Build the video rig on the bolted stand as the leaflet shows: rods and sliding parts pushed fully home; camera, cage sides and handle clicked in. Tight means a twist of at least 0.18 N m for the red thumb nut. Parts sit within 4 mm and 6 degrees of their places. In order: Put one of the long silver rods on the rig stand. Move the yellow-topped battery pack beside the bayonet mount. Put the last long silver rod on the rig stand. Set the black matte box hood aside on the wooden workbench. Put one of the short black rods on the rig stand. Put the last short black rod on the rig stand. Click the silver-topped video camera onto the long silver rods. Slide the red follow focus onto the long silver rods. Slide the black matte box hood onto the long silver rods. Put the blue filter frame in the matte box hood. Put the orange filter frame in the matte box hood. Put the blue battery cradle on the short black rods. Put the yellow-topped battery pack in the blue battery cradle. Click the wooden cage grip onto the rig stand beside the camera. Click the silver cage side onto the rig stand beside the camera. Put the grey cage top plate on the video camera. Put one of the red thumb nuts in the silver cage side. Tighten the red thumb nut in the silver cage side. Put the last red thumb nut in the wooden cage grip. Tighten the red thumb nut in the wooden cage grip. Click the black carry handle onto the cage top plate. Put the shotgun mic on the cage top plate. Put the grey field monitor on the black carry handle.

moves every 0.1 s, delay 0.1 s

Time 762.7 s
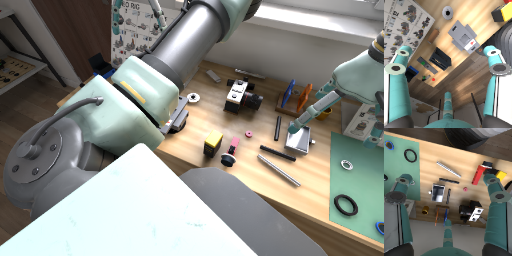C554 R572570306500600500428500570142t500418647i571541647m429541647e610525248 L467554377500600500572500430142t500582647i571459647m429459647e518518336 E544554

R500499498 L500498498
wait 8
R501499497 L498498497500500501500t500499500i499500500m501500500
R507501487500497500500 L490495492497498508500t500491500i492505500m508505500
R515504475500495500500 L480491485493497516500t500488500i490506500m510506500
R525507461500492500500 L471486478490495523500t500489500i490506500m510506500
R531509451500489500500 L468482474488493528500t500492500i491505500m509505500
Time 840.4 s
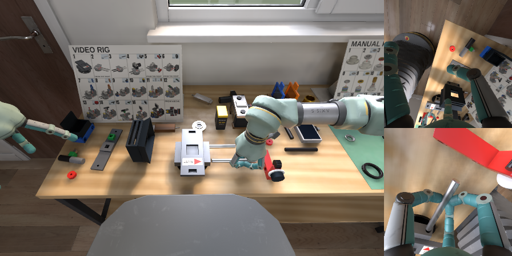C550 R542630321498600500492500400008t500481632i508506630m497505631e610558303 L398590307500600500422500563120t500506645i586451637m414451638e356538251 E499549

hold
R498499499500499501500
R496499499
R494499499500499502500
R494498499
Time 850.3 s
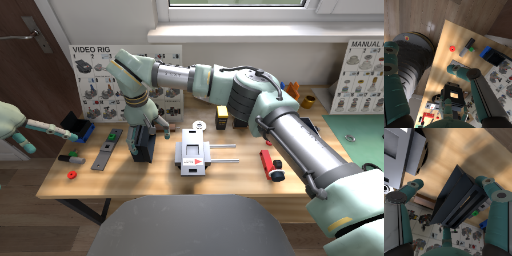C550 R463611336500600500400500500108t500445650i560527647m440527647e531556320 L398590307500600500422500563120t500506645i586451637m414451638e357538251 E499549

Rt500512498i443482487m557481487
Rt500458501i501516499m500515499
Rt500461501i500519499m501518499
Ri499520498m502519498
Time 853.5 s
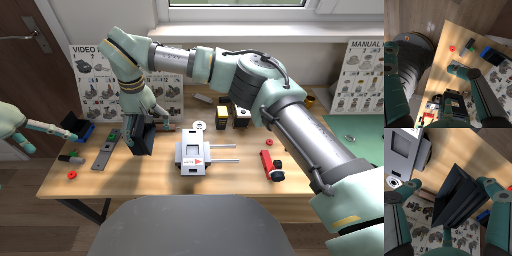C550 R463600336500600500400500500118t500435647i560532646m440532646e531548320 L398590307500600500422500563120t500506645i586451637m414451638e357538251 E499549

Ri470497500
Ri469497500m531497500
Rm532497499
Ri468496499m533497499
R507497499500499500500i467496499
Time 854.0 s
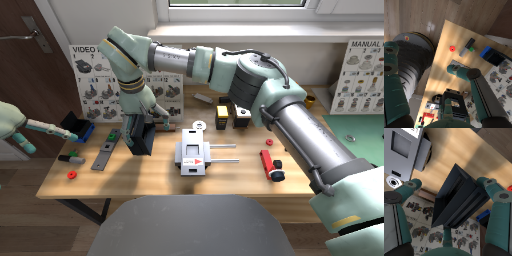C550 R463600336500600500400500500118t500435647i560533646m440532646e531548320 L398590307500600500422500563120t500506645i586451637m414451638e357538251 E499549

R519493498500495500500m534496499
R535489497500490500500i466496499m535496499
R550485496499486501500i465496499m535496498
R560482495499483501500i464496498m536496498
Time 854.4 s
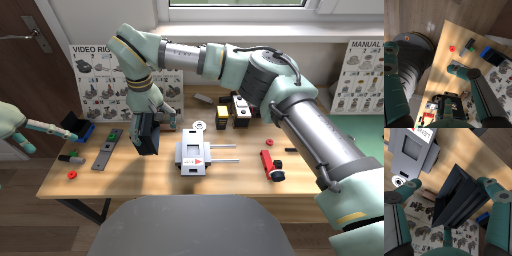C550 R470598336500600500400500492118t500435647i560533646m440533646e537547321 L399590307500600500422500563120t500506645i586451637m414451638e357538251 E499549

R564481494499482500500i463496498m537496498
R564481494499481500500i463495498m537495498
R564481494499481500500i462495498m538495498
R564481494498481500500m539495497e558489492
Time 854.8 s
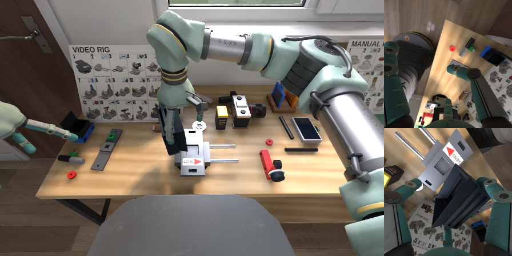C550 R491592334500600499404500471118t500435647i560533646m440533646e558542322 L398590307500600500422500563120t500506645i586451637m414451638e357538251 E499549

R564481495498482500500i461495497e558489488
R564481495498482500500i460494497m540494497
R565481495499482500500i459494497m541494497
R565481494499481500500
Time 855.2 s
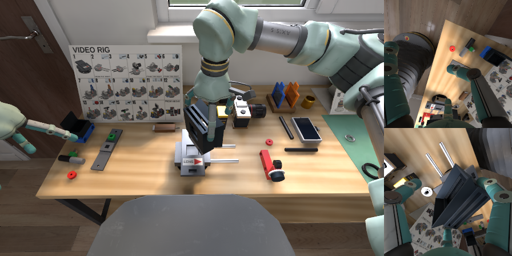C550 R514586333500600497413499450118t500435647i560533646m440533646e579538319 L398590307500600500422500563120t500506645i586451637m414451638e357538251 E499549

R564481494499481500500i458494496m542494496
R564484494499481501500
R565488494499481501500i457494496m543494496
R565496494499481501500
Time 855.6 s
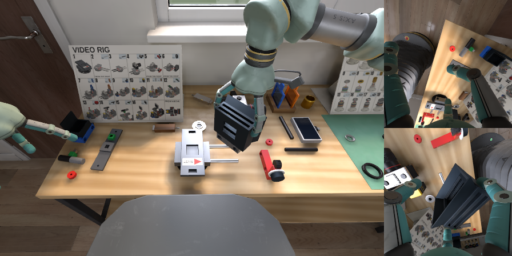C550 R536580331500600497427498431118t500435647i560533646m440533646e599532309 L398590307500600500422500563120t500506645i586451637m414451638e357538251 E499549

R565504494498481500500i456494496m544494496
R564511495499481500500
R564515495499481500500i455494496m545494496
R564517495499481501500
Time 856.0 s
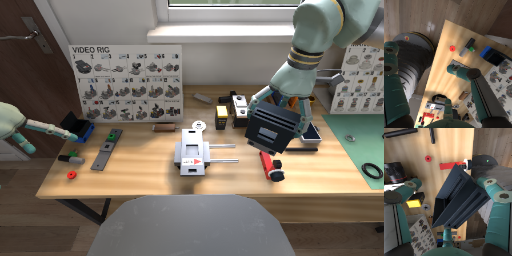C550 R559582330500600495445496416118t500435647i560533646m440533646e616532296 L398590307500600500422500563120t500506645i586451637m414451638e356538251 E499549

R564518494499482501500i454494496m546493496
R563518494499482501500
R563518494499481501500i453493495m547493495
R563518495499481501500
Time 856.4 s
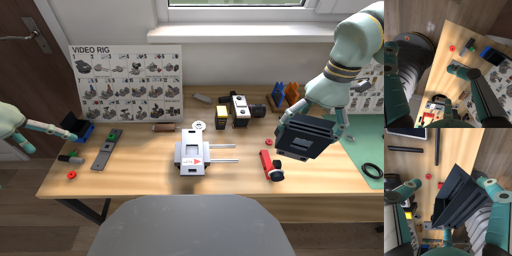C550 R581589328500600494465494406118t500435647i560533646m440533646e628535282 L398590307500600500422500563120t500506645i586451637m414451638e356538251 E499549

R563517495499481501500i452493495m548493495
R563517495499481500500
R563517495499481500500m549493495
R561518494499481501500i451493495
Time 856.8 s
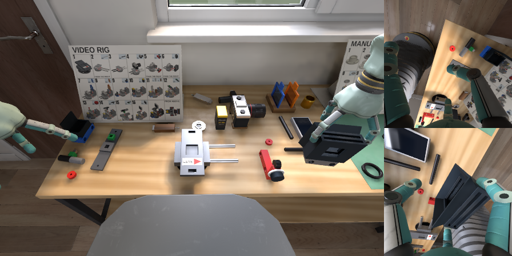C550 R603596327500600493488493401118t500435647i560533646m441533646e636539270 L398590307500600500422500563120t500506645i586451637m414451638e356538251 E499549

R559518495499482501500
R549519495499485501500i450493495
R532521497500490500500m550493495
R515520498i450494495
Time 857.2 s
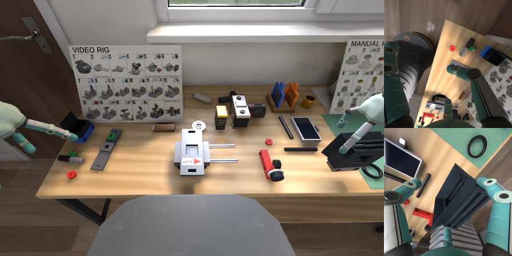C550 R623603325500600491508491401118t500435647i560533646m441533646e639542262 L398590307500600500422500563120t500506645i586451637m414451638e356538251 E499549

Rm550494495
hold
hold
hold
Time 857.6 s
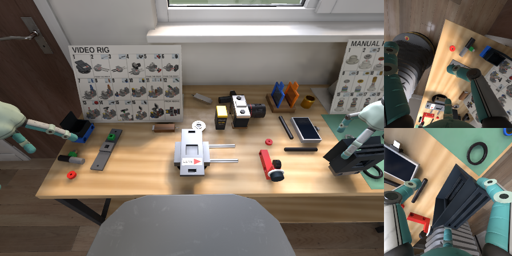C550 R625608325501600492511492401118t500435647i559534646m440534646e639543261 L398590307500600500422500563120t500506645i586451637m414451638e356538251 E499549

hold
R500503499
R500507499
R500511499
R500510499
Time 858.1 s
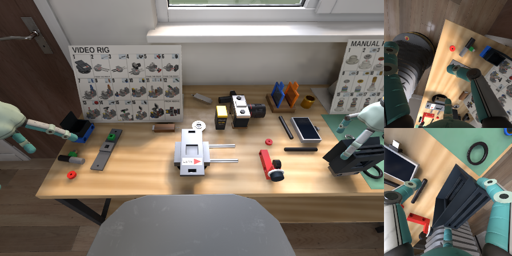C550 R625609325501600492510492401118t500435647i559534646m441534646e639544261 L398590307500600500422500563120t500506645i586451637m414451638e356538251 E499549

R499506499
R499502499
hold
hold
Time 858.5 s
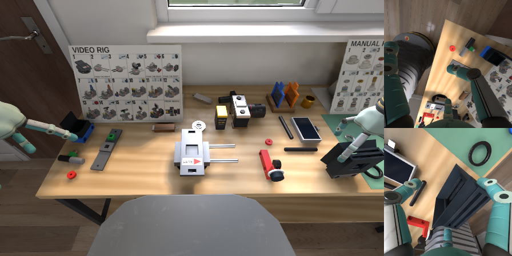C550 R625612325501600492510492401119t500435647i559534646m440534646e639545261 L398590307500600500422500563120t500506645i586451637m414451638e356538251 E499549

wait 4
R499498499
hold
hold
hold
Rt500494502i502501502m498501502
Ri498499504m502499504
Rt500493502i495497505m505497505
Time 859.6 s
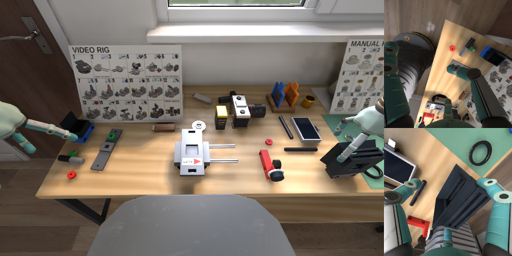C550 R625612325501600492510492401121t500434647i560535646m440535646e639545261 L398590307500600500422500563120t500506645i586451637m414451638e356538251 E499549

Rt500491499i496498504m504498504
Rt500490498i500501502m500501502
Rt500492498i505505499m495505499
hold
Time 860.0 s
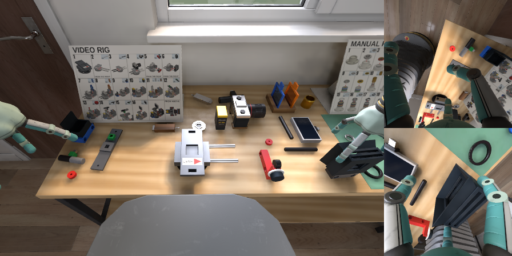C549 R625612325501600492510492401132t500423648i563536650m436536650e639545262 L398590308500600500422500563120t500506645i586451637m414451638e356538251 E499549

Ri508505496m492505496
Ri509505495m490506494
R500499499500500500500i505502497m493504495
Ri501500500m499501499
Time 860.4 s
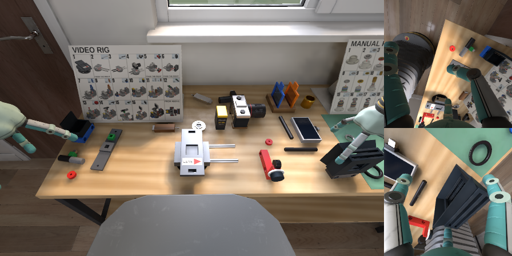C550 R625612325501600492510492401142t500418647i571541646m429541646e639545261 L398590307500600500422500563120t500506645i586451637m414451638e356538251 E499549

Ri498499501m503498502
hold
R500497499
R500492499
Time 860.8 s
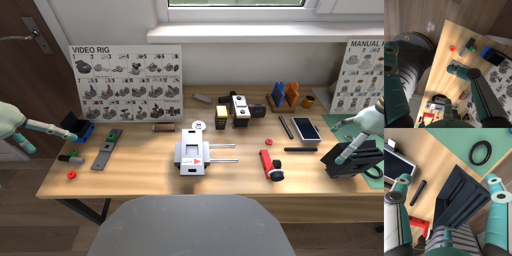C550 R625612325501600491510491401142t500418647i572542646m428542646e639545262 L398590307500600500422500563120t500506645i586451637m414451638e356538251 E499549

R500485499
R500476499
R500470499
R500468499
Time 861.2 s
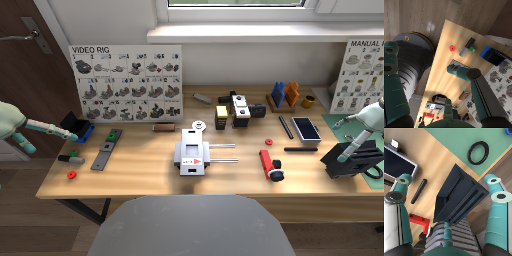C550 R625608325501600492510491401142t500418647i571541646m429541646e639544261 L398590307500600500422500563120t500506645i586451637m414451638e356538251 E499549

R499472499
R499481499
hold
R500497499
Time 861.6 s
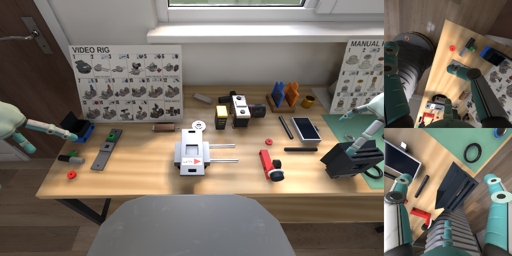C550 R625599325501600492510492401142t500418647i571541646m429541646e639541261 L398590307500600500422500563120t500506645i586451637m414451638e356538251 E499549

hold
hold
R496500505500499500500t500508500i492495500m508495500
R492500511500497500500t500512500i489493500m511494500
R488501519500496500500t500511500i490494500m510494500e490493524
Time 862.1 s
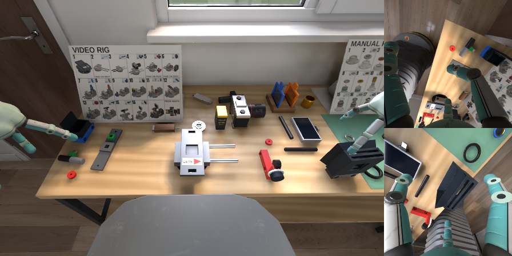C550 R625599326501600491511491401142t500420647i569540647m431540647e639541262 L398590307500600500422500563120t500506645i586451637m414451638e356538251 E499549

R485502524500495500500t500508500i490494500m510494500
R483504527501492499500t500506500i489494500m510494500
R483504527501488499500t500505500i489494500m510494500
R485505523501485499500t500506500i490494500m510494500
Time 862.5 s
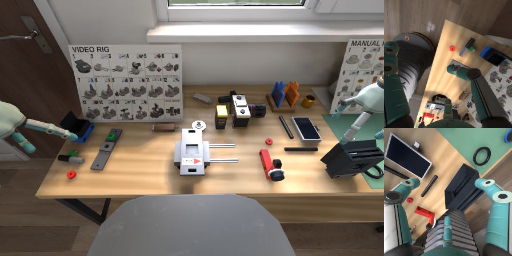C550 R620599334502600491517491402113t500433647i555532647m445532647e636538270 L398589307500600500422500563120t500506645i586451637m414451638e356538251 E499549

R488504518500483499500t500507500i489494500m510494500
R491504513500483498500t500508500i490494500m510494500
R493504510501484498500t500509500i490494496m510494497
R494503509501485499500t500509500i490494492m510494493
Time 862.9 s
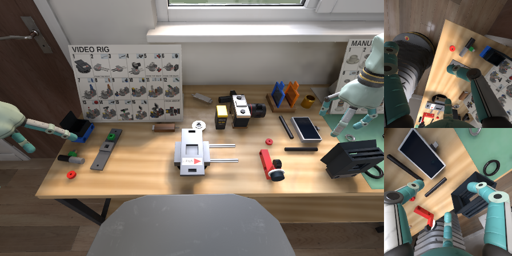C550 R616601341505600492535491407089t500442647i542525647m457525647e631538277 L398589307500600500422500563120t500506645i586451637m414451638e356538251 E499549

R494503509501485499500t500509499i489494487m510494489
R494503509500486499500t500508500i490494490m511494489
R494503509500486499500t500512494i491495494m510495493
R494503508500486499500t500512490i497498498m504498496
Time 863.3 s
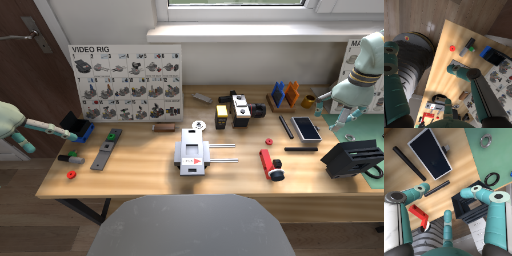C550 R614603345508600494552491415060t500453646i528517635m470517636e629538281 L398589307500600500422500563120t500506645i586451637m414451638e356538251 E499549

R494503508500486499500t500512488i497498499m502499499
R494503508500486498500t500511491m502499499
R494503508500486498500t500508498i497498499m503498499
R494503509500485498500t500503502i490494495m510494495
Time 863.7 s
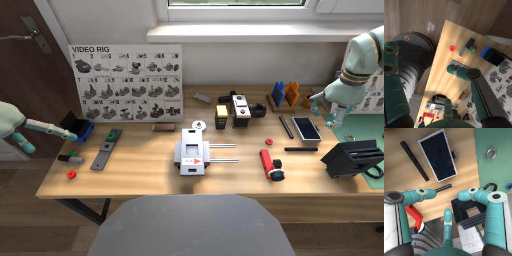C550 R612604348510599495565490425042t500468634i524514633m475514633e627537284 L398589307500600500422500563120t500506645i586451637m414451638e356538251 E499549

R493504510499484498500t500496502i499500500m501500500
R493505512499482498500t500499497i502501501
R491505513499479498500t500504496i503502502m497501502
R489506516498475497500t500504497i503501501m498501501
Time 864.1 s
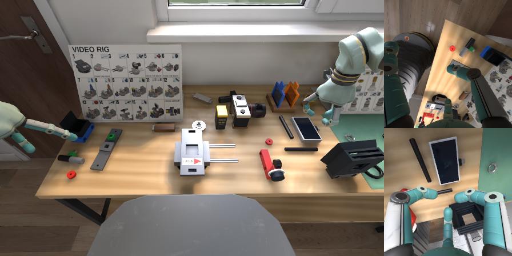C550 R609606352514599496578487439036t500469635i520512631m479512631e624537288 L398589307500600500422500563120t500506645i586451637m414451638e356538251 E499549

R487508519497471496500t500502500
R486510522497470496500
R484512524497470496500
R483515526497474496500
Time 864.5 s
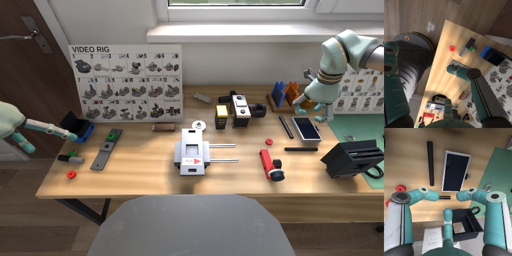C550 R605609359519598498593482468037t500473633i523513632m478513632e619538294 L398589307500600500422500563120t500506645i586451637m414451638e356538251 E499549

R483517526497478497500
R484518525498484497500
R485517524499487498500
R487514520499491499500
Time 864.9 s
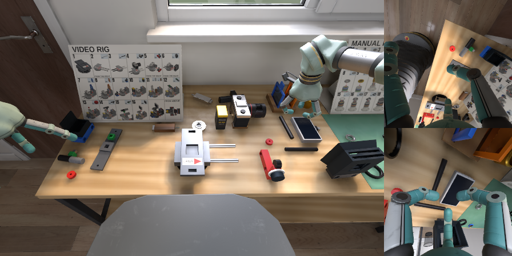C550 R600615368523597500597477497037t500473633i523513632m478513632e609540303 L398589307500600500422500563120t500506645i586451637m414451638e356538251 E499549

R490511515499493499500
R495506509
hold
R500500500501499500500
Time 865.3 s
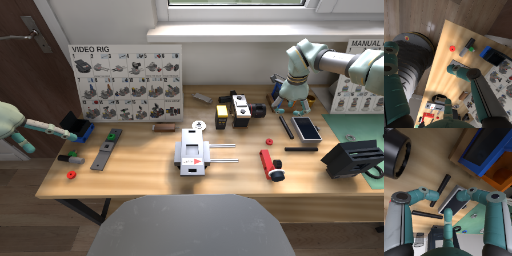C550 R596620374524597501597476506037t500473633i523513632m478513632e602544308 L398589307500600500422500563120t500506645i586451637m414451638e356538250 E499549

hold
hold
hold
R502509500
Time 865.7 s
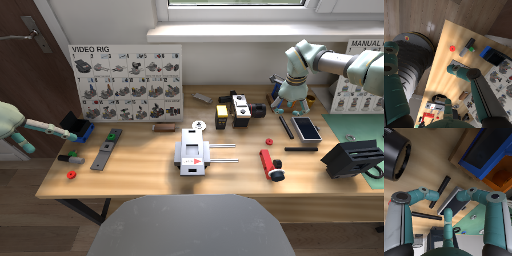C550 R596620375524597502597476507037t500473633i523513632m478513632e602544309 L398589307500600500422500563120t500506645i586451637m414451638e356538251 E499549

R504520502
R505529502
R505529502
R504526500
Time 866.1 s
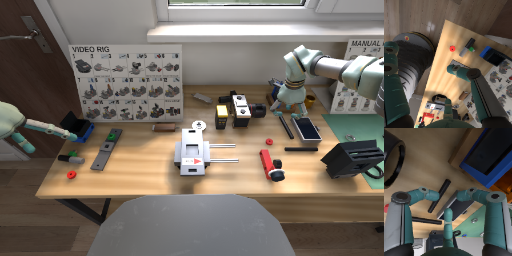C550 R597626376524597502597476507037t500473633i523513632m478513632e601548309 L398589307500600500422500563120t500506645i586451637m414451638e356538251 E499549

R503522499
R502514499
R501506499
hold
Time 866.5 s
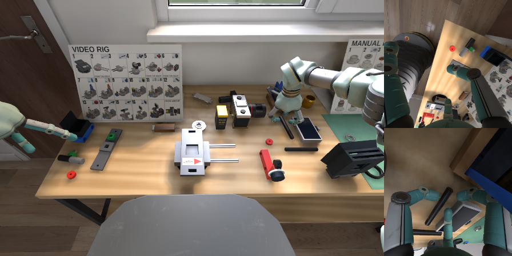C550 R598635376524597502597476507037t500473633i523513632m478513632e599553310 L398589307500600500422500563120t500506645i586451637m414451638e356538251 E499549

hold
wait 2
R501499499t500506499i496498500m504498500
R501500499
Rt500505500i496498500m504498500
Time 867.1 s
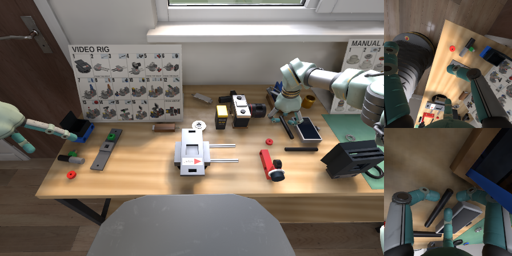C550 R598635376524597502597476507033t500476633i522512632m479512632e599554310 L398589307500600500422500563120t500506645i586451637m414451638e356538251 E499549

R500501499t500503500i496498500m504497500
Ri496498500m504497500
Rt500503500i496498500m504497500
R500500498t500503500i496498500m504498500
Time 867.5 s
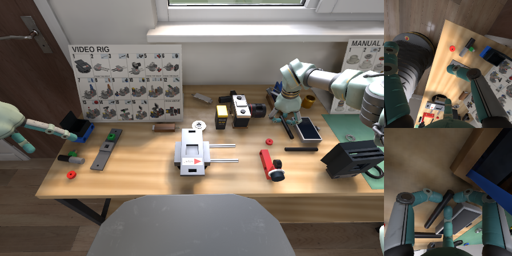C550 R598636376524597502597476507023t500480632i517510632m484509632e599554310 L398589307500600500422500563120t500506645i586451637m414451638e356538251 E499549

Rt500504500i496498500m504498500
Rt500498500i496497500m504498500
Rt500498500i496497500m504497500
Ri495497500m504497500
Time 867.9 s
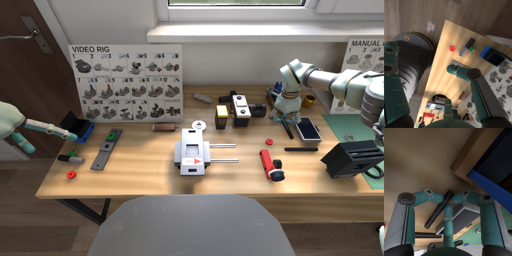C550 R598636376524597502597476507017t500481633i513508633m488508633e599554310 L398589307500600500422500563120t500506645i586451637m414451638e356538251 E499549

Ri495497500m499499500
Ri495496500
Ri495496499
Ri495496499
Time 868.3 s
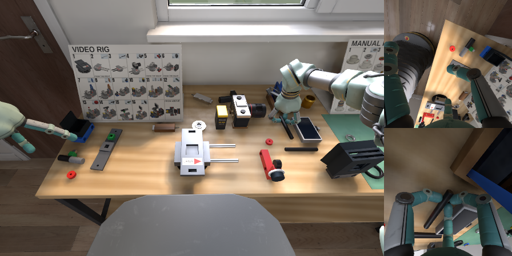C550 R598636376524597502597476507014t500479633i509506634m488507633e599554310 L398589307500600500422500563120t500506645i586451637m414451638e356538251 E499549

Rt500504498i495496496m505497497
Rt500511494i488491488m513493490
Rt500517490i482488481m519489484
Rt500517489i482487480m518488483
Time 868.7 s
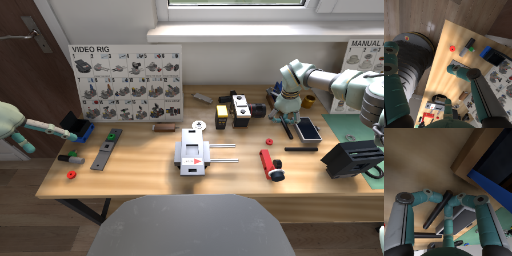C550 R598636376524597502597476507009t500481632i504506632m492506631e599554310 L398589307500600500422500563120t500506645i586451637m414451638e356538251 E499549

Rt500517490
R501498499
R501496499
R501486499
R500475499
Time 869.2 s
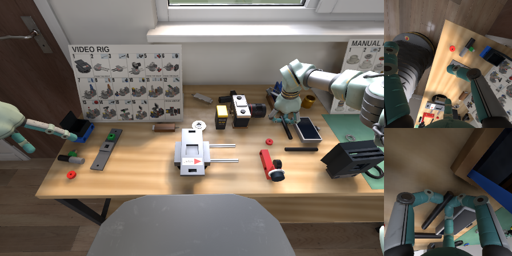C550 R598636376524597502597476507008t500482631i504507631m492507631e599554310 L398589307500600500422500563120t500506645i586451637m414451638e356538251 E499549

R500467499
R500467498
R500476498i484485482m517487483
R501487498
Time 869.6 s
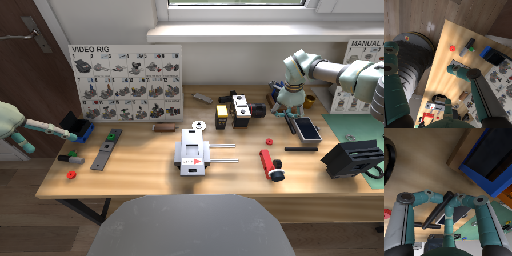C550 R598627376524597502597476507008t500482631i504507631m492507631e601548309 L398589307500600500422500563120t500506645i586451637m414451638e356538251 E499549

hold
R501498499
hold
hold
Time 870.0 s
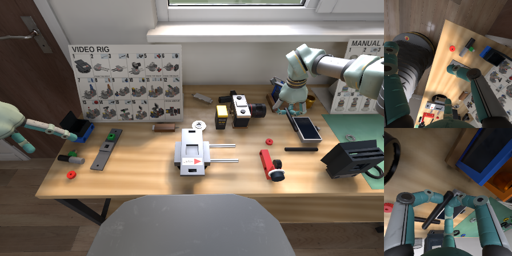C550 R598624376524597502597476507008t500482632i504506632m493507631e601546309 L398589307500600500422500563120t500506645i586451637m414451638e356538250 E499549

hold
R489497491
R478494483
R464491472
R456489466
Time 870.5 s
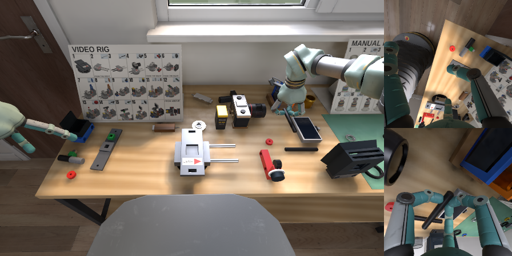C550 R595623374524597502597476507008t500482632i504506632m493507631e602545308 L398589307500600500422500563120t500506645i586451637m414451638e356538250 E499549

R450489462499500500500
R449489461499499501500
R448489462498494501500
R448488462497488502500
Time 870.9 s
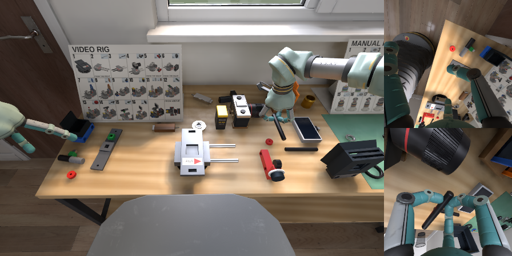C550 R578620362524597502597476507008t500482632i504506632m493507631e604541307 L398589307500600500422500563120t500506645i586451637m414451638e356538251 E499549

R447488463495481503500m517487481
R447490465494476504500
R444492472493473504500
R441494480494472504500
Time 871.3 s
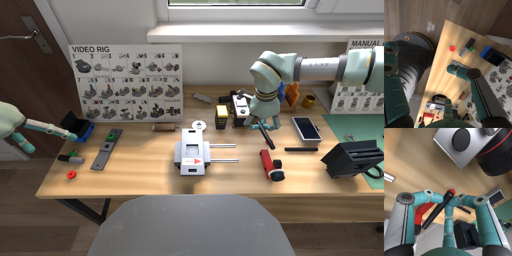C550 R559616349521598502594479527007t500482632i504506632m493507631e601537308 L398589307500600500422500563120t500506645i586451637m414451638e356538251 E499549

R438496488494472504500
R436498492494471504500
R436499494495471504500
R436499495495472504500
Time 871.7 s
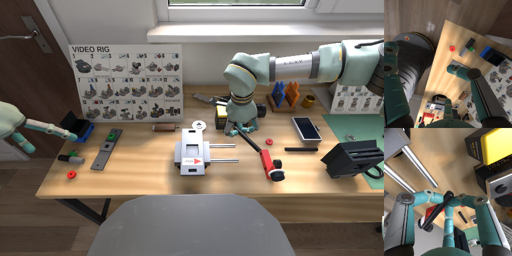C550 R538615344517599501580486559007t500482632i504506632m493507631e589536315 L398589307500600500422500563120t500506645i586451637m414451638e357538251 E499549

R437499494496472504500
R437499495496472504500
R437499494497471505500
R436498495497471505500e449508508
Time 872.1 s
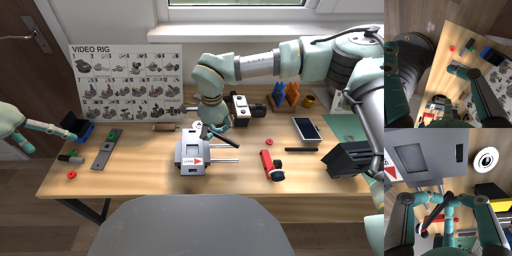C550 R515615342512599501555493583007t500482632i504506632m493507631e572536320 L398589307500600500422500563120t500506645i586451637m414451638e357538251 E499549

R436498495497471505500
R437498495498472504500t500516491i484484481
R437499494498473504500
R437499494499474504500
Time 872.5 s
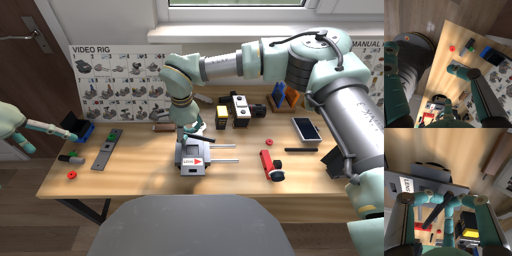C550 R492616341507600500523498597007t500482632i504506632m493507631e554538322 L398590307500600500422500563120t500506645i586451637m414451638e357538251 E499549

R436499494499479504500
R437500495500485503500
R439505495500492502500
R445514495
